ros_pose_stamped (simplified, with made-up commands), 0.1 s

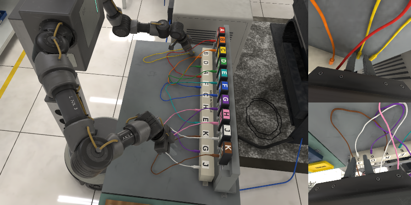R 508 -357 137, 50 0 -86, 1 100 0, 22. L 575 385 20, 47 17 -86, -34 94 0, 22. Base. Camera 473 -879 1178, -6 59 -81, 99 11 1
right_pose: {position: {x: 0.5077, y: -0.3569, z: 0.1366}, orientation: {x: 0.002, y: 0.965, z: -0.001, w: 0.261}}
right_gripper: {position: 0.0217}
left_pose: {position: {x: 0.5748, y: 0.3849, z: 0.0200}, orientation: {x: -0.167, y: 0.951, z: 0.046, w: 0.256}}
left_gripper: {position: 0.0220}
base: {forward: 0.0000, left: 0.0000, turn_left: 0.000}

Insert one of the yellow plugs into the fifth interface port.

right_pose: {position: {x: 0.5075, y: -0.3570, z: 0.1366}, orientation: {x: 0.002, y: 0.965, z: -0.001, w: 0.261}}
left_pose: {position: {x: 0.5762, y: 0.3848, z: 0.0187}, orientation: {x: -0.167, y: 0.951, z: 0.046, w: 0.256}}
